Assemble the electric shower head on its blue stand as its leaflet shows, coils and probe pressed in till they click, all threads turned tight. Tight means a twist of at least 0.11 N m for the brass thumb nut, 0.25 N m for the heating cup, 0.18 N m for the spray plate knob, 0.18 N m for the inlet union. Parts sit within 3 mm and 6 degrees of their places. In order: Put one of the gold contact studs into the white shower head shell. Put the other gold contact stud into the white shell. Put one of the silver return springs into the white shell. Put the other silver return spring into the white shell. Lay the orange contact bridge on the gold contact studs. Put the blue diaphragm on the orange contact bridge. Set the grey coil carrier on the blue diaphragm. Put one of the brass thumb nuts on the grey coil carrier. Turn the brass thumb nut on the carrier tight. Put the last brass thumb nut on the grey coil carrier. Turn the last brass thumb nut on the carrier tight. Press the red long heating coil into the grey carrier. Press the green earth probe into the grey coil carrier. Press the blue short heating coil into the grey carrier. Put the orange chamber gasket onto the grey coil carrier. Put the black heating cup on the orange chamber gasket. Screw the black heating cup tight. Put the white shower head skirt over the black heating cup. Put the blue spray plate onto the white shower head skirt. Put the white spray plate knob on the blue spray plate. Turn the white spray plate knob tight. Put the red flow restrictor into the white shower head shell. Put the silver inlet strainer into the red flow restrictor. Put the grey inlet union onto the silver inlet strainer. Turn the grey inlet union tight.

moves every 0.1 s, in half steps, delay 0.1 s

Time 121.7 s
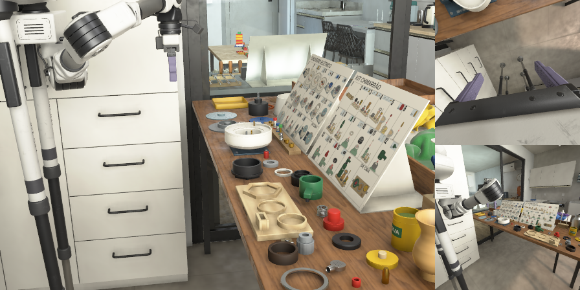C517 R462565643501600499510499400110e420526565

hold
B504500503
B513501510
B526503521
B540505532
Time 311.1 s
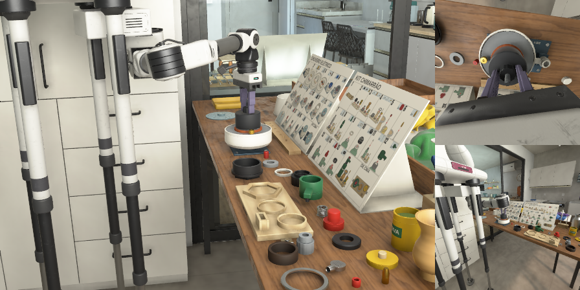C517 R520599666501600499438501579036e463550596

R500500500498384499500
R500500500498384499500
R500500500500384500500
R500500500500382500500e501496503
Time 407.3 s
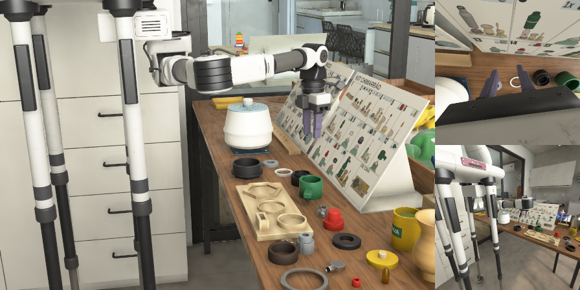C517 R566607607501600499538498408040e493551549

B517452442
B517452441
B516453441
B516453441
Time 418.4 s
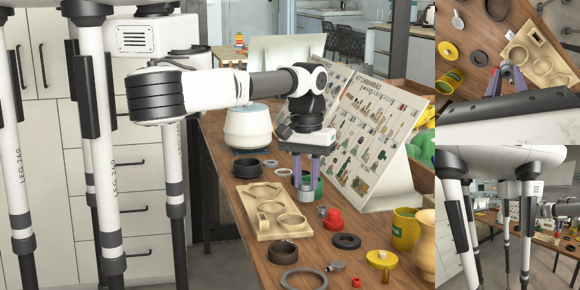C517 R544603516501600499409501542026e478540453

R517480610500464500500
R515480609500464500500
R508478611502462501500
R502478611502462501500
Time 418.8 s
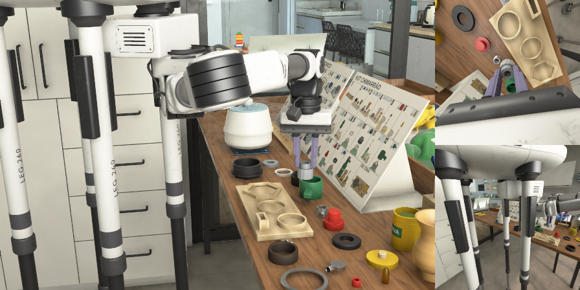C517 R546599538501600499402501517026e503535459

R490480609500462500500
R478480607500464500500
R468480605502464501500
R461480605502464501500
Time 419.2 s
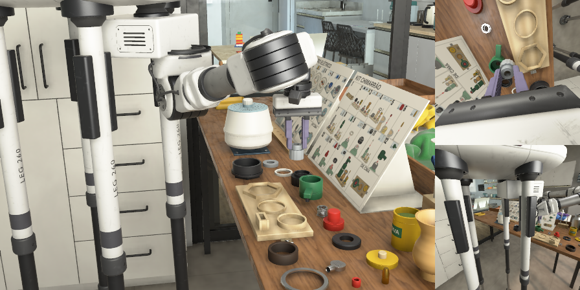C517 R542595561501600499400501491026e526530472

R458482604500464500500
R456482603500464500500e601500601
R460482603499464502500e602520609
R462482603501464503500e588512619
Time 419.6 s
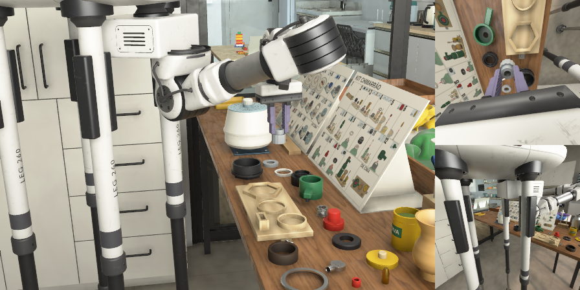C517 R533591582501600499406501466026e546529492

R468482605500464500500
R473480609500462500500e562504632
R479482609500462500500e557526634
R485482611502462501500
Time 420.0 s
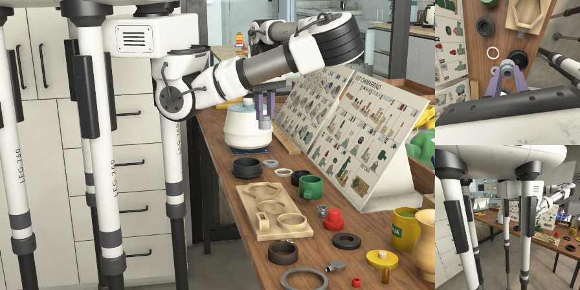C517 R527587604501600499418500443026e559530520

R487482610502462501500
R489480611500462500500
R491482611500462500500
R492482614500462500500
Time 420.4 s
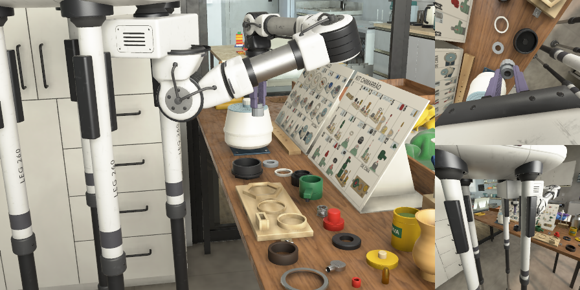C517 R524583626501600499436499423026e562530545

R491482611503462499500
R491482611503462499500
R491484611502462501500
R493486612500462500500
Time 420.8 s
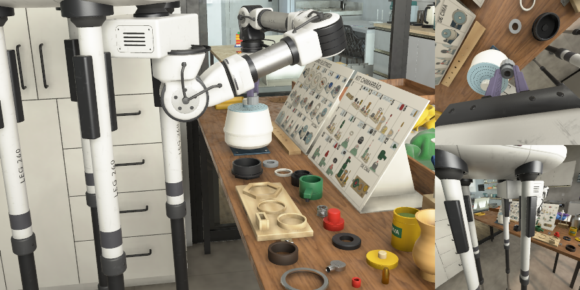C517 R522579649500600499459499409026e559531567

R492490614501462498500
R490498613501462498500e455504599
R490506613502462501500e450508595
R493514612502462501500
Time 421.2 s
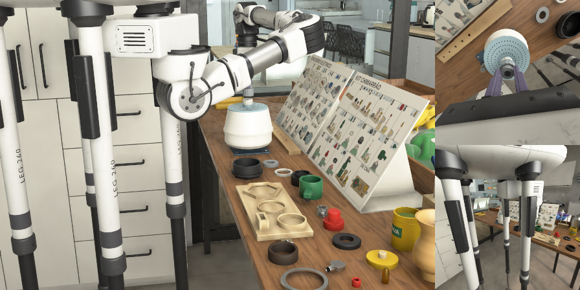C517 R519579675500600499489499401026e549532588

R494526610503464499500
R494540604501466498500
R495566581501472498500
R497586552503482499500
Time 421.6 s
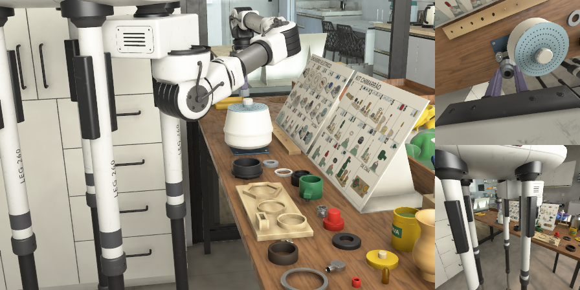C517 R517586692501600498509498400026e537539606

R500592523503492499500
R502580507
R503554499
R503530499
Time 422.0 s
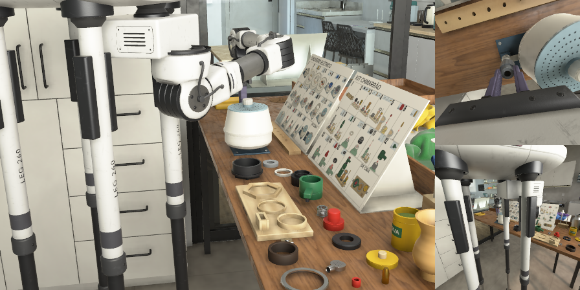C517 R517602696501600499513499401026e537547608

R501512498
hold
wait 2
R502500501
hold
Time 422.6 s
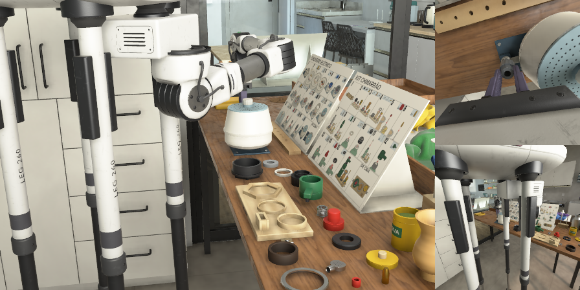C517 R517603695501600499512499401026e537547608

hold
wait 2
R497502501502500501500
R494502504
R494506504503498503500
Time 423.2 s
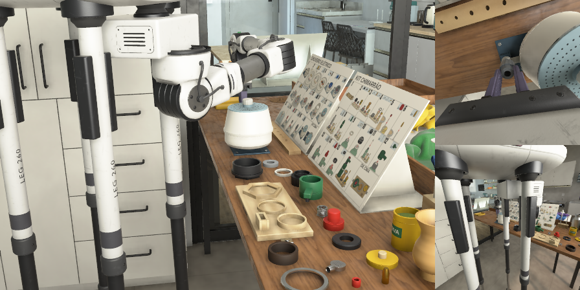C517 R516604696501600500512500401026e538548608

R496508505
R499510502502500501500
R499512502
R498512499
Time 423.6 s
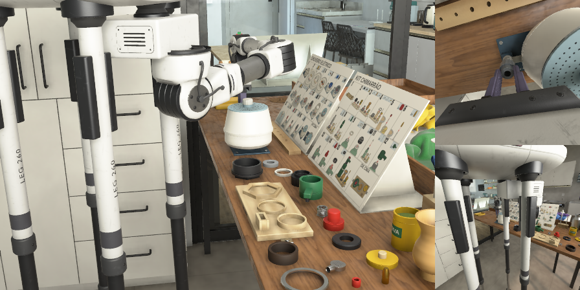C517 R516606696500600501513501401026e538549608

R500512500
R500512500
R500512500
R498512499
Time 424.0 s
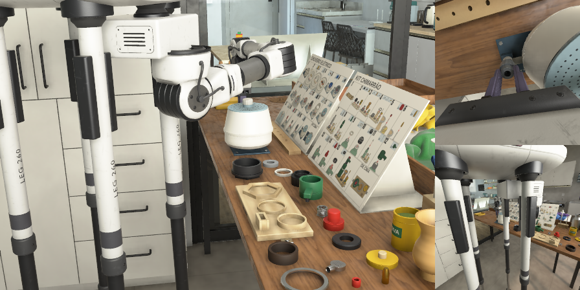C517 R516608697500600501513501401026e538550608

R500510500
R501512498
hold
R502504501
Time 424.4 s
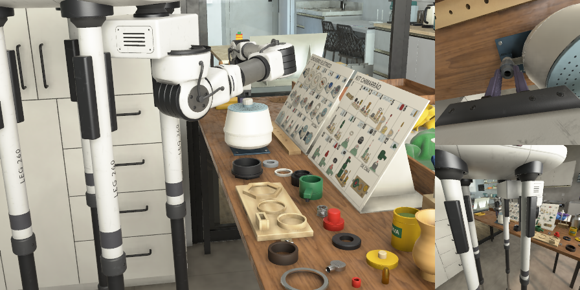C517 R516609696500600501513501401025e538551608

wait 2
R502504501500522500500
R502504501500546500500
R502504501500576500500
R502504501500596500500
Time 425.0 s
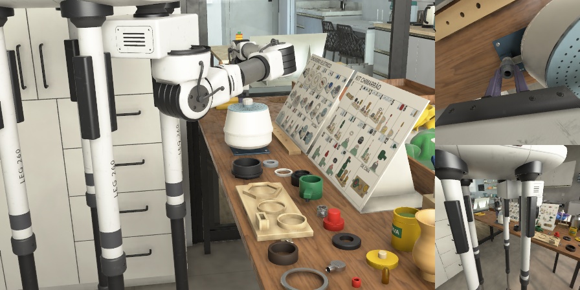C517 R516609696500600501484501401025e538550608

R502504501500608500500
R502502501500610500500
R502502501499612502500
R502502501499612502500
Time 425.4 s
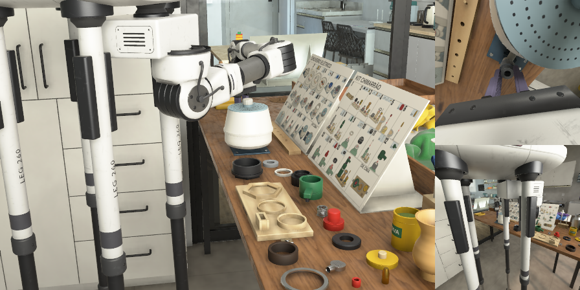C517 R516609696500600501421501439025e538549608

R502502501499612502500
R502502501500610500500
R502502501500610500500
R502502501500610500500
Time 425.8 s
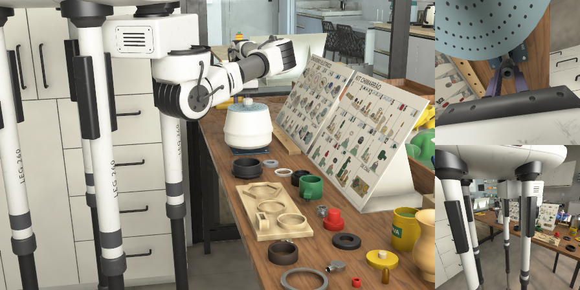C517 R516609696500600501401500511025e537547608

R502504501500612500500
R502504501500612500500
R502504501500612500500
R502504501500610500500
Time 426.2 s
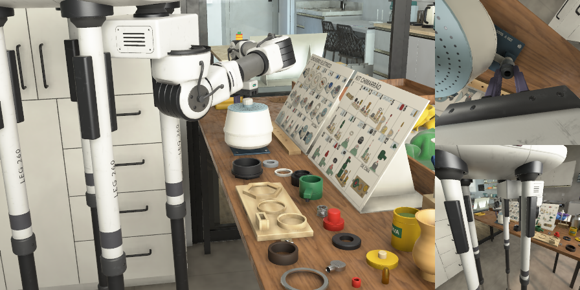C517 R516609696500600501437499578025e537546608

R502504501502610501500
R502504501502610501500
R504504501500612500500
R504504501500606500500
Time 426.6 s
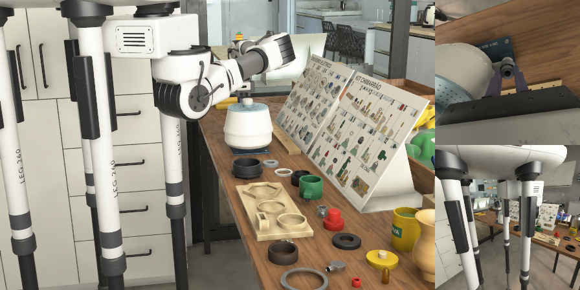C517 R515610696500600501508499600025e536544608

R504504501502582501500
R504504499500556500500
R504504499500542500500
R503504499500538500500
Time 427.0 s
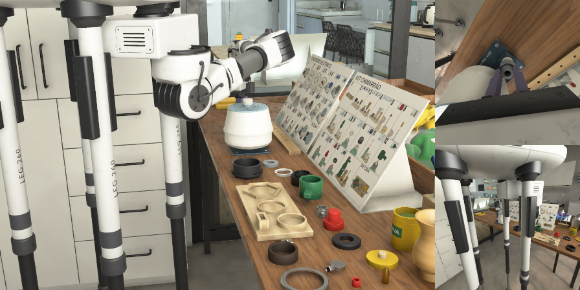C517 R515610696500600501552499586025e536543608

R502504501500538500500
R503504499500538500500
R504504499500544500500
R504504499500548500510
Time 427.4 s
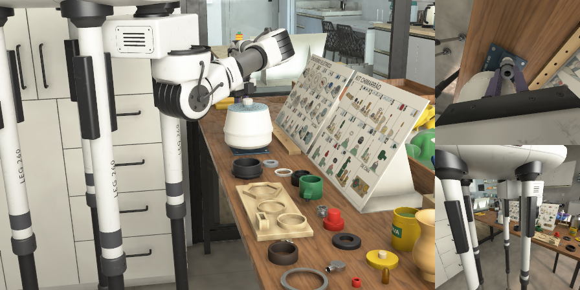C517 R515610696500600501573499568025e536542608

R504504499500534500506
hold
hold
R500500500
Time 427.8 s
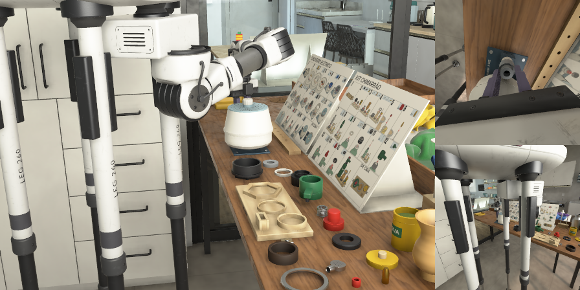C517 R516610696500600501582499557032e536541608

hold
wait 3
R500500500500476500500
R500500500500450500500
R500500500500418500500
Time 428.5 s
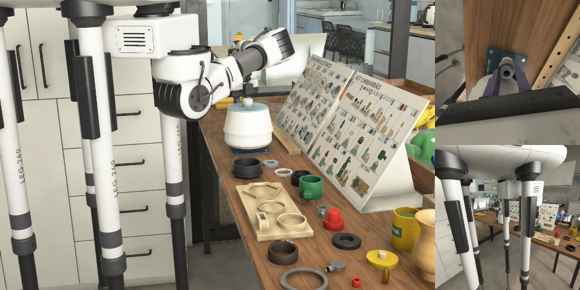C517 R516610696500600501576499565031e536542608

R500500500500398500500
R500502500500386500500
R498500499500384500500
R498500499500382500500
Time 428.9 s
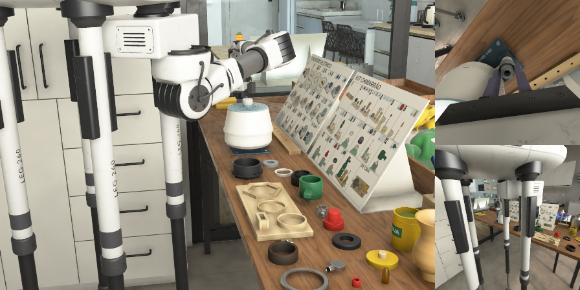C517 R516610696500600501515499599031e537544608

R498500499500382500500
R500500500500384500500
R502500501503384499500
R500500500502384501500
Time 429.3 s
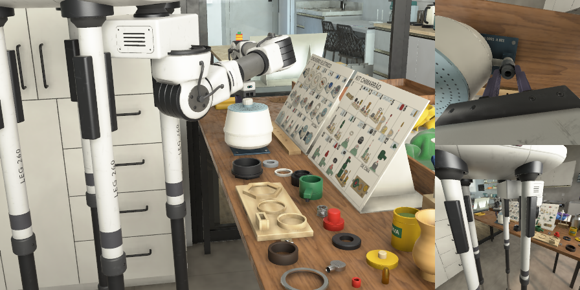C517 R516610696500600501438499578031e537546608

R500500500500382500500
R500500500501382498500
R497500501501384498500
R500500500500384500500
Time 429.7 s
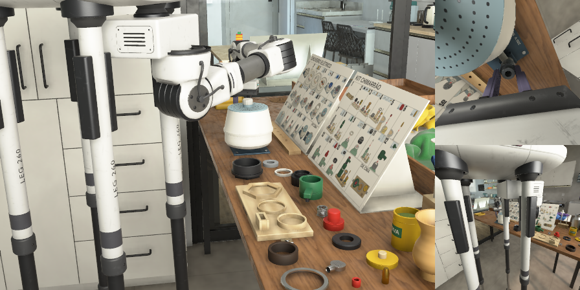C517 R516610696500600501400500508031e538548607

R500500500500384500500
R500500500500384500500
R498500499500382500500
R500502500500382500500
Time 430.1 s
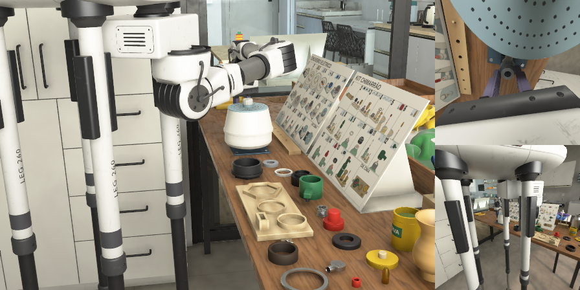C517 R516610696500600501426501433031e538550608

R502502501500384500500
R500500500501384498500
R500500500501384498500
R500500500500382500500
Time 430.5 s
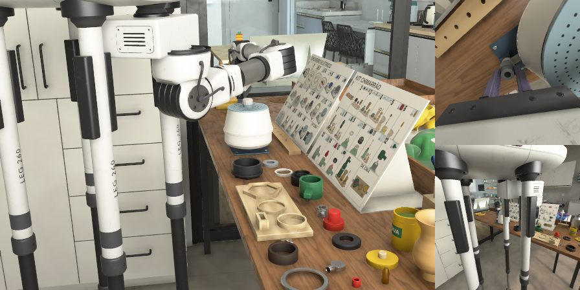C517 R516610696500600501499501400031e538551607

R500500500500384500500
R500500500500384500500
R500500500500384500500
R500500500500382500500
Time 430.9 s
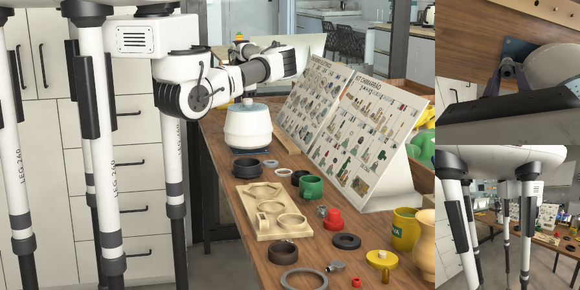C517 R516610696500600501572501431031e538552607

R500500500501386498500
R500500500501404498500
R500500500500430500500
R500500500500460500500
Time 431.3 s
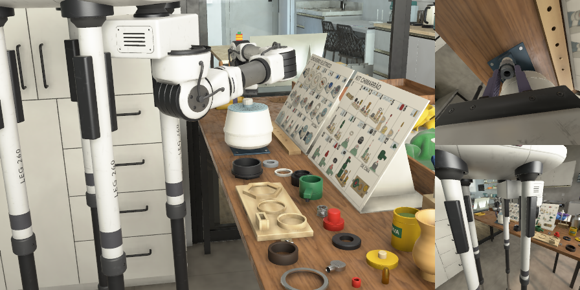C517 R516610696500600502600500497031e539553607

hold
hold
R500500500500502500485
hold
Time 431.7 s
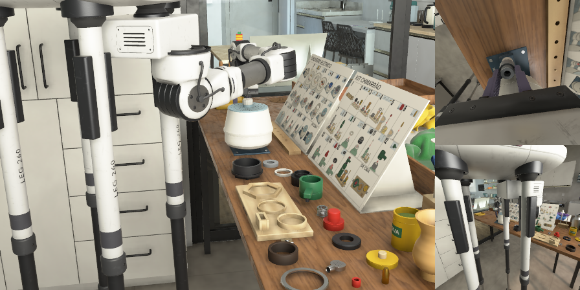C517 R516610696500600502600500508031e539553607

hold
hold
hold
hold
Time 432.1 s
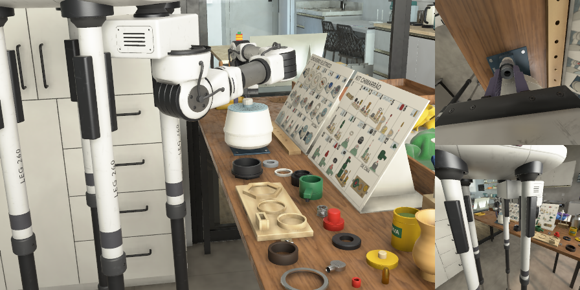C517 R516610696500600502600500508026e539553607

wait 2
R500500500500522500500
R500500500500550500500
R500500500500582500500
R502500501500602500500
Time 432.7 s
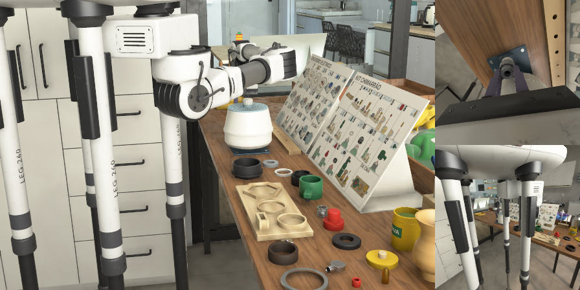C517 R516610696500600502597500477026e539553607

R502500501499614502500
R502500501499616502500
R502500501499616502500
R502500501500616500500
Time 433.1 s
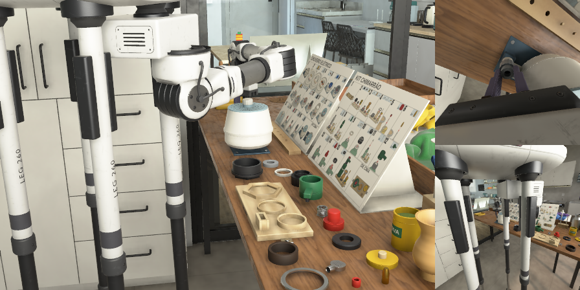C517 R516610696500600501559501420026e538552608

R502500501500618500500
R502500501500618500500
R503500499500618500500
R503500499500618500500
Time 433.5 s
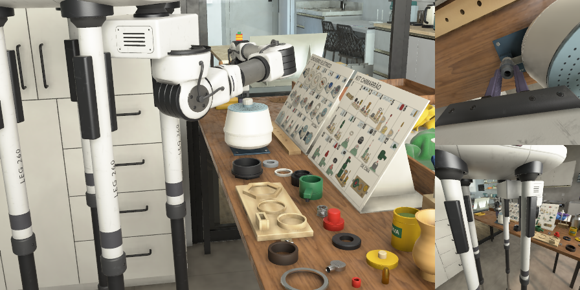C517 R515610696500600501481501402026e538551608

R503500499500618500500
R503500499500616500500
R503500499500616500500
R503500499499616502500
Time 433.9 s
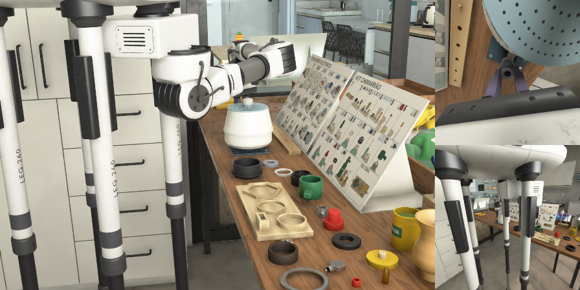C517 R516610696500600501411501455026e538549608

R501500498499618502500
R501500498500618500500
R501500498500618500500
R501500498499616502500
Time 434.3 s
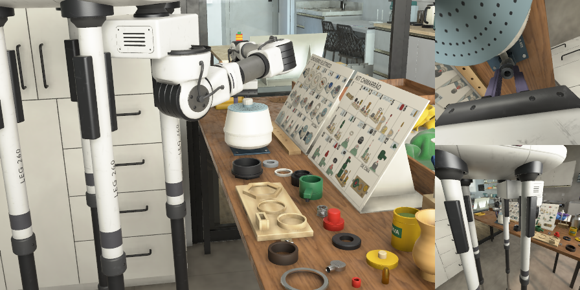C517 R516610697500600501403500526026e537548608

R501500498499616502500
R501500498499616502500
R501500498500618500500
R501500498500618500500
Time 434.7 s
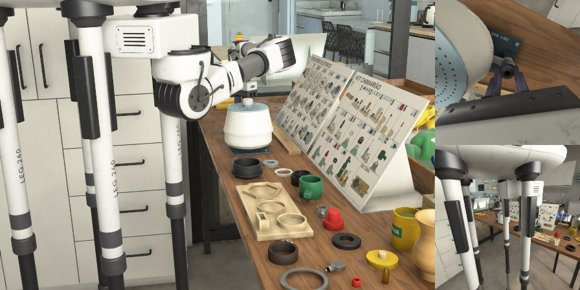C517 R516610696500600501452499588026e537546608

R501500498500616500500
R501500498500616500500
R501500498500618500500
R501500498500614500500
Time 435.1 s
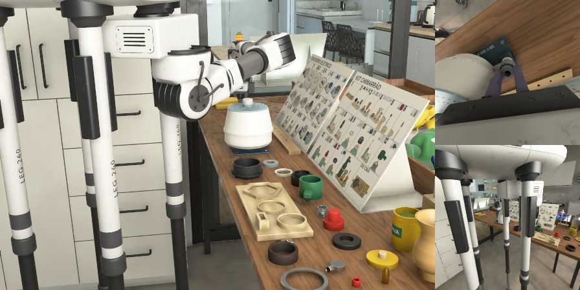C517 R516610696500600501532499595026e536543608

R501500498500594500500
R500500500500570500510
R502500501500540500506
hold
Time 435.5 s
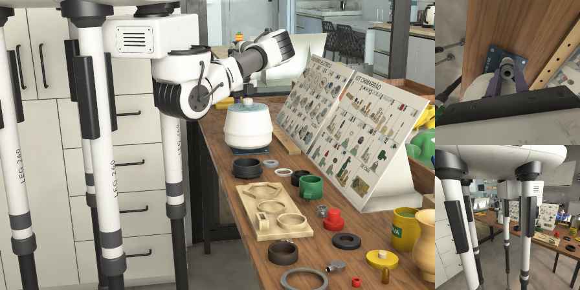C517 R516610696500600501580499560026e536542608

hold
hold
R498500499
hold
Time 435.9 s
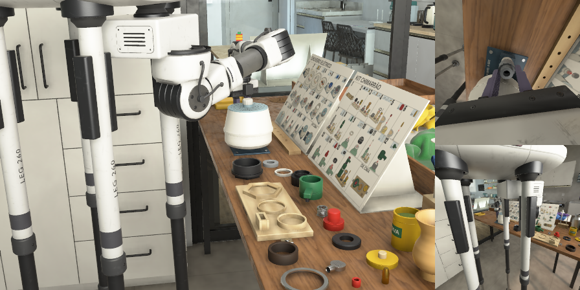C517 R516610696500600501582499557032e536542608

hold
hold
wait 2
R500500500500476500500
R500500500500448500500
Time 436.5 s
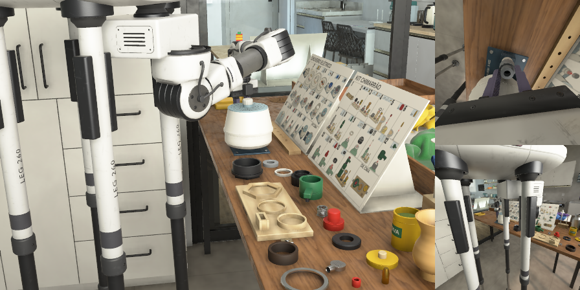C517 R516610696500600501579499562032e536542608

R500500500500418500500
R500502500500398500500
R500500500500386500500
R500500500500384500500
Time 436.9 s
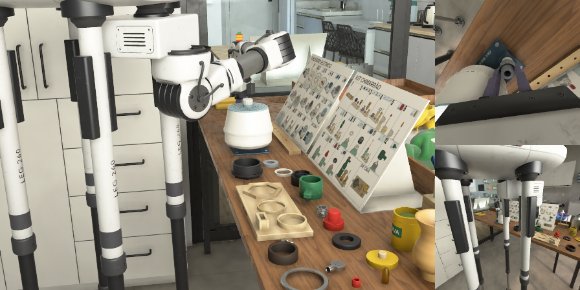C517 R516610696500600501524499597032e537544608

R500500500500384500500
R500500500500384500500
R500500500500382500500
R500500500500382500500
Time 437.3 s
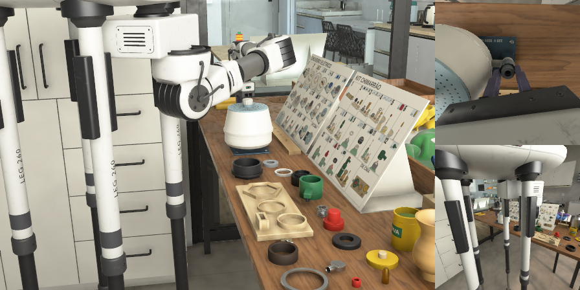C517 R516610696500600501445499584032e537547608

R500500500500384500500
R500500500502384501500
R500500500502384501500
R499500502500382500500
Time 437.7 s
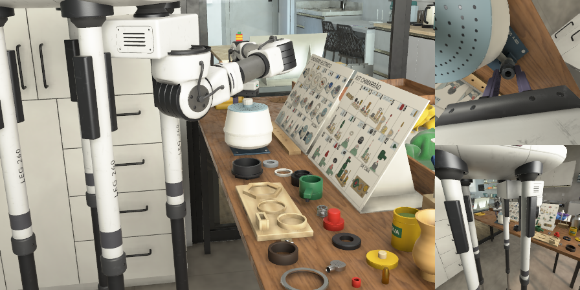C517 R516610696500600501402499517032e538548607

R500500500501382498500
R500500500501384498500
R500500500500384500500
R500500500500384500500
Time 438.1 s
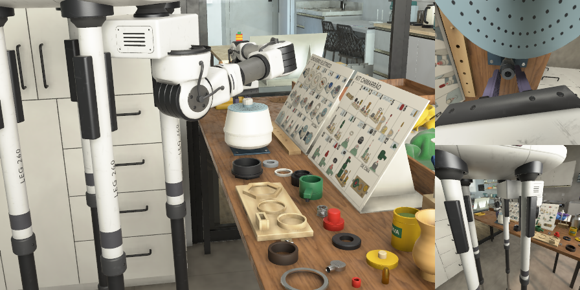C517 R516610696500600501420501440032e538550608

R500500500500384500500
R500500500500384500500
R500500500500382500500
R500500500500382500500
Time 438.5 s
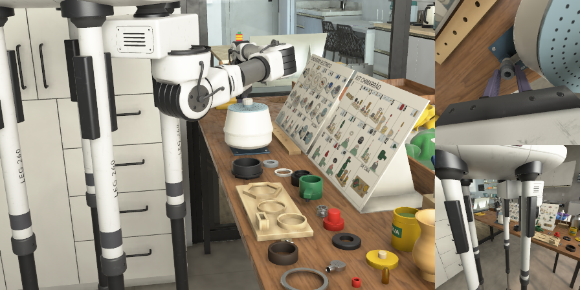C517 R516610696500600501490501401032e538551608

R500500500500384500500
R500500500500384500500
R500500500501384498500
R500500500501382498500
